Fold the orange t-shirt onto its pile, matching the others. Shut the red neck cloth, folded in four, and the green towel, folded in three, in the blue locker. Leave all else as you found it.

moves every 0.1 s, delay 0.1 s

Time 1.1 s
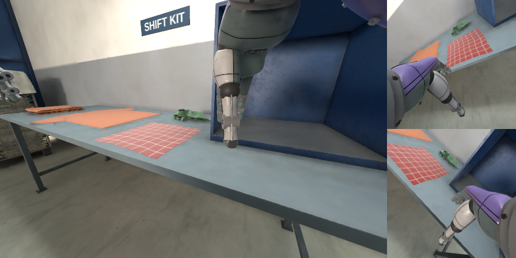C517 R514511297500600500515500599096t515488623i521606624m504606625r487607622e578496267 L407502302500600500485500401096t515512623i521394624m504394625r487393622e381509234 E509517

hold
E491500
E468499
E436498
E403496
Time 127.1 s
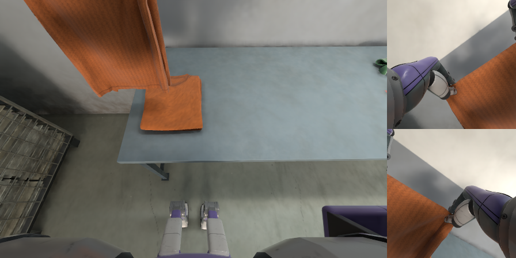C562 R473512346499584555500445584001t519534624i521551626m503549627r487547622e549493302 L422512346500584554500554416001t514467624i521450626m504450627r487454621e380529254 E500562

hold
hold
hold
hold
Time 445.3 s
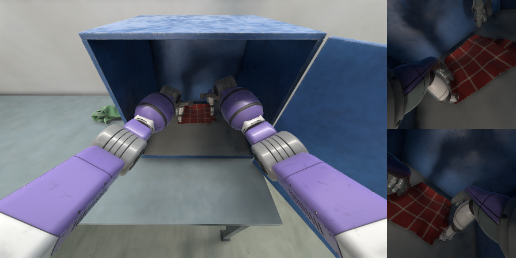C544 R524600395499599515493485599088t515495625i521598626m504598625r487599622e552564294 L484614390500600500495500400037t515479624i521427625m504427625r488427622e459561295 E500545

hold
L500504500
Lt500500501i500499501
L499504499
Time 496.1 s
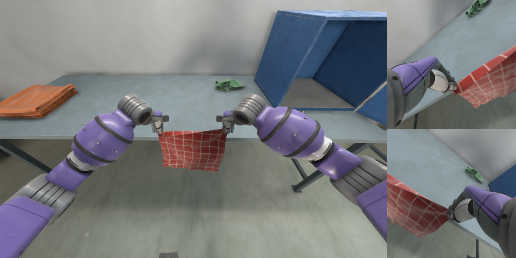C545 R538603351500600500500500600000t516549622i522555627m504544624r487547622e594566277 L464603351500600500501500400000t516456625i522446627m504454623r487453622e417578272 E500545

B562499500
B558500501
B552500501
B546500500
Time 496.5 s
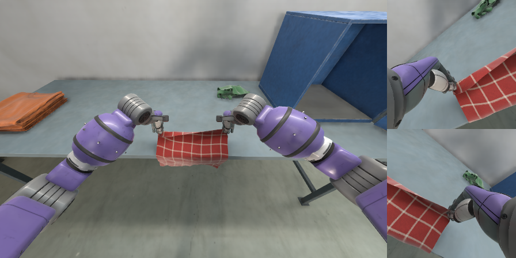C545 R538603351500600499500501600000t516549622i522555627m504544624r487547622e594566276 L464603351500600500501500400000t516456625i522446627m504454623r487453622e417578271 E500545

B537500500
R500500499 B528500500
B518500500
B509500500
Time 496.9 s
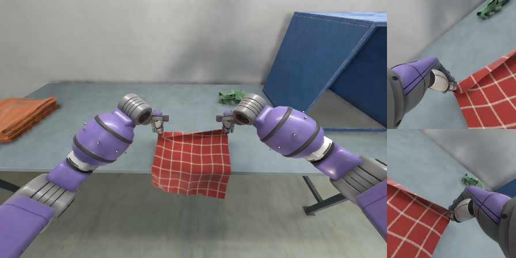C545 R538603351500600499500501600000t516549622i522555627m504544624r487547622e594566276 L464603351500600500501500400000t516456625i522446627m504454623r487453622e417578271 E500545

hold
hold
hold
hold
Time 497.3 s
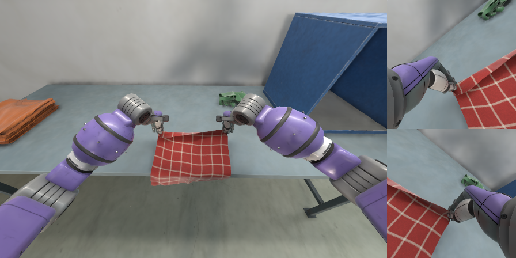C544 R538603351500600500500500600000t516549622i522555627m504544624r487547622e594566277 L464602351500600500501500400000t516456625i522446627m504454623r487453622e417578272 E500545

hold
hold
hold
hold
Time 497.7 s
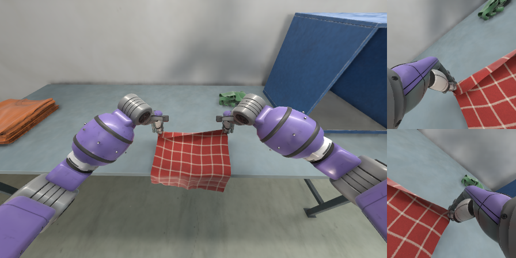C544 R538603351500600500500500600000t516549622i522555627m504544624r487547622e594566277 L464603351500600500501500400000t516456625i522446627m504454623r487453622e417578272 E500545

hold
hold
hold
hold
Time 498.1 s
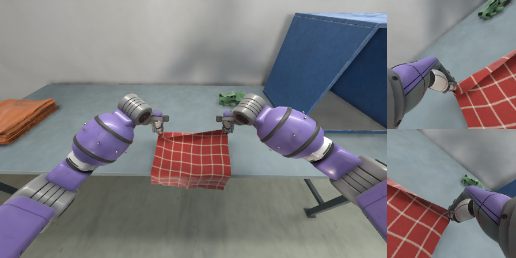C544 R538603351500600500500500600000t516549622i522555627m504544624r487547622e594566277 L464603351500600500501500400000t516456625i522446627m504454623r487453622e417578272 E500545

R500501507 L500501507
R500501514 L500501514
R500502523 L500502522
R500503529 L500503528
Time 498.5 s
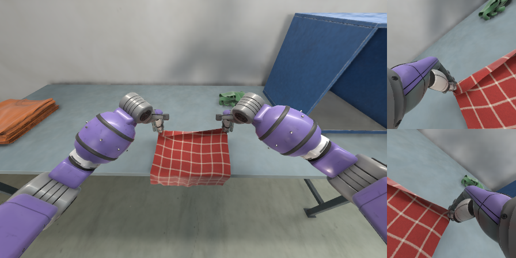C544 R538603354500600500500500600000t516549622i522555627m504544624r487547622e593566279 L464603354500600500501500400000t516456625i522446627m504454623r487453622e419578274 E500545

R501503531 L501503532
R501503532 L500503532
R501503531 L500503531
R501502531 L500503531
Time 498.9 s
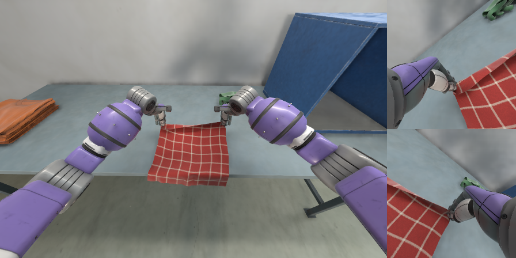C544 R538604368500600499500501600000t516549622i522555627m504544624r487547622e585564284 L464604367500600499501499400000t516456625i522446627m504454623r487453622e425574281 E500545

R501503531 L500503532
R500503531 L500503531
R500502525 L500502524
R500501518 L500501518
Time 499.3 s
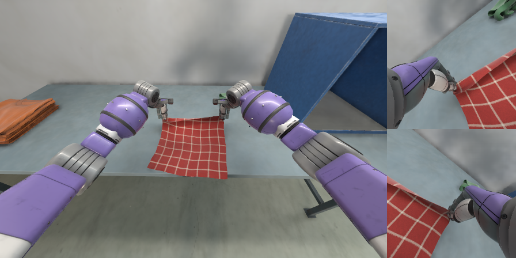C544 R538606381500600499500501600000t516549622i522555627m504544624r487547622e575561291 L464606380500600499501499400000t516456625i522446627m504454623r487453622e434568288 E500545

R501501509 L500501509
hold
hold
hold
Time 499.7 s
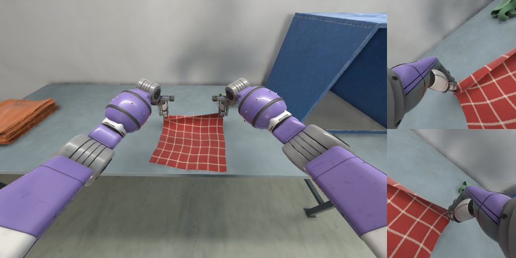C544 R539606386500600499500501600000t516549622i522555627m504544624r487547622e570559293 L464606385500600500501500400000t516456625i522446627m504454623r487453622e438565291 E500545

R500500500
hold
R500499500
R500495497 L500497500
R501490494500501500500 L500493499500501500500
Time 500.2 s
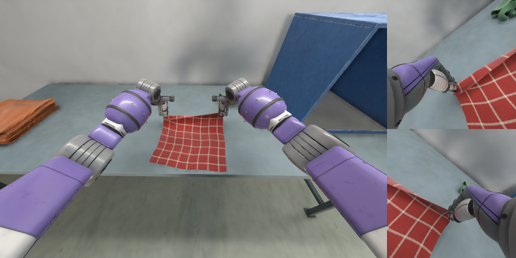C544 R538606386500600500500500600000t516549622i522555627m504544624r487547622e571559293 L464606385500600500501500400000t516456625i522446627m504454623r487453622e438565291 E500545

R501485490500503500500e514496496 L501488498500502500500
R502481486500504500500 L501486496500502500500
R501481484500504500500 L502485494500502500500
R501482484500504500500 L502486492500502500500
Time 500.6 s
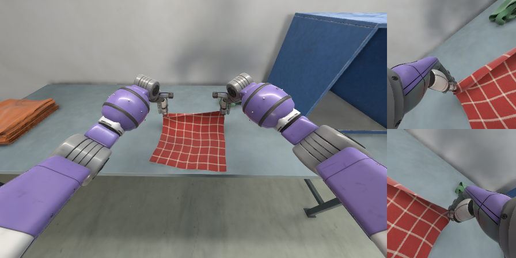C544 R539599381500600500504500600000t516549622i522555627m504544624r487547622e576558292 L464601384500600500498500400000t516456625i522446627m504454623r487453622e436565291 E500545

R500483484499503500500 L502487491499502500500
R500484483499503500500 L502488491499502500500
R499486482500504500500 L502489491500502500500
R500487481500504500500 L502490489500502500500
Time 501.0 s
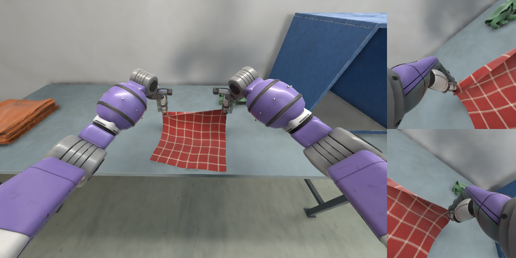C544 R539592373500600501510499600000t516549622i522555627m504544624r487547622e581558290 L465595380500600500495500400000t516456625i522446627m504454623r487453622e433565290 E500545

R499487480 L501490486e489500496
R498489480 L500490484
R497490478 L498491482
R497491477 L497492480
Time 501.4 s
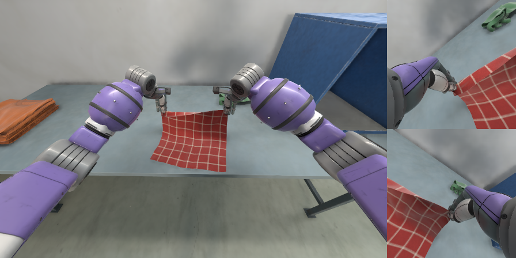C544 R538587365500600501512499599000t516549622i522555627m504544624r487547622e586558287 L466591374500600500494500400000t516456625i522446627m504454623r487453622e429566288 E500545

R496493478 L496494479
R496496478 L496497479
R497501478 L497501480
R497505477e509503493 L498504480
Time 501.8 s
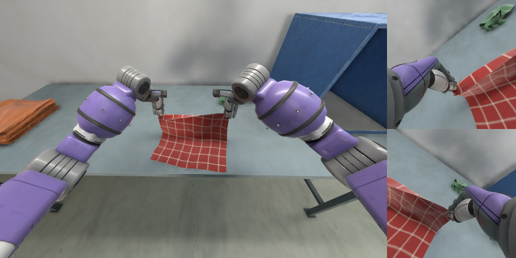C544 R537584355500600501512499599000t516549622i522555627m504544624r487547622e589559285 L464589365500600500494500400000t516456625i522446627m504454623r487453622e423569284 E500545

R497508478 L497507480
R497510478 L497509480
R497512479 L497510482
R497513479 L497511482
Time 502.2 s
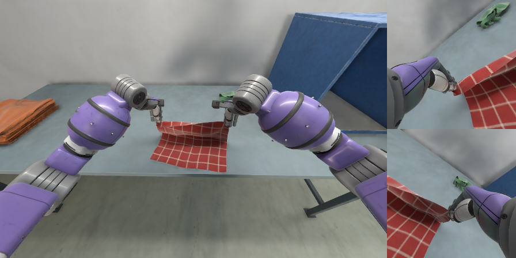C544 R536587345500600501512499599000t516549622i522555627m504544624r487547622e593561281 L463592356500600500494500400000t516456625i522446627m504454623r487453622e419573278 E500545

R498513480 L498512483
R498514481 L498512483
R497515482 L498513484
R498516482 L498514484
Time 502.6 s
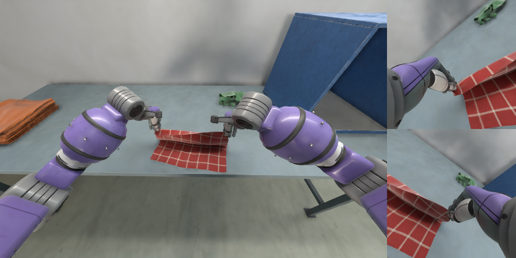C544 R535594336500600501512499599000t516549622i522555627m504544624r487547622e596565276 L462597349500600500494500400000t516456625i522446627m504454623r487453622e415576272 E500545

R498517482 L497515485
R498517484 L498515486
R497518485e504505491 L498516486
R498518485 L498516487
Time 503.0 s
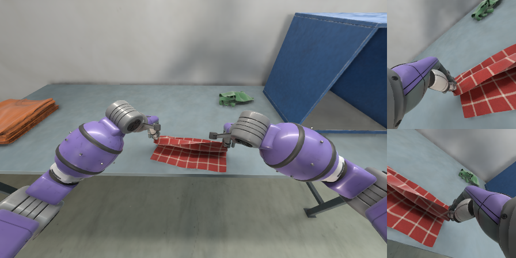C544 R534601329500600501512499599000t516549622i522555627m504544624r487547622e597569272 L461604342500600500494500400000t516456625i522446627m504454623r487453622e412580265 E500545

R498518485 L499516487
R498519486 L498516487
R498516488 L498513490e493502491
R499511492 L499510493
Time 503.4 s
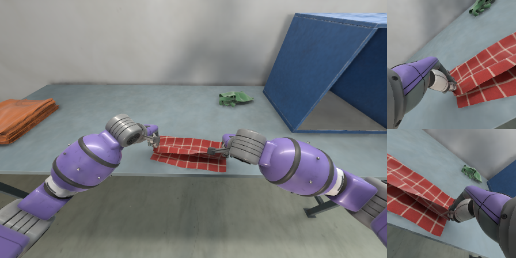C544 R533609323500600501512499599000t516549622i522555627m504544624r487547622e599572268 L460610337500600500494500400000t516456625i522446627m504454623r487453622e409582259 E500545

R500506496 L500506497
hold
hold
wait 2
R500496503500501500500 L501497504
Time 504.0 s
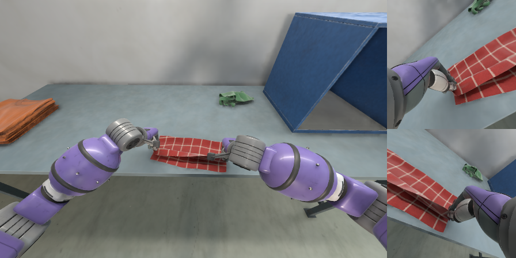C544 R533611321500600500512500599000t516549622i522555627m504544624r487547622e599573266 L460612335500600500494500400000t516456625i522446627m504454623r487453622e408582258 E500545

R501492507500502500500 L502493509500501500500
R502488512499502500500 L503490515500502500500
R502484515499503500500 L503488519500503500500
R502483516500503500500 L504487519
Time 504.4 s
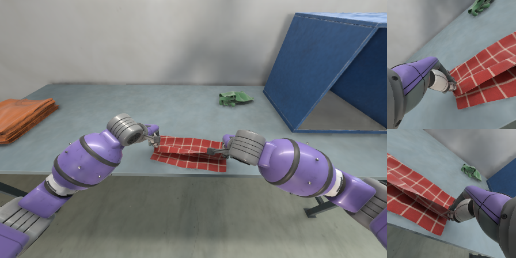C544 R533608324500600500514500599000t516549622i522555627m504544624r487547622e598572268 L461610339500600500492500400000t516456625i522446627m504454623r487453622e409581261 E500545

R503483517 L504486519500501500500
R503482517500501500500e497489511 L504486518500501500500
R503481517e497488512 L503486518
R503482516 L503486517
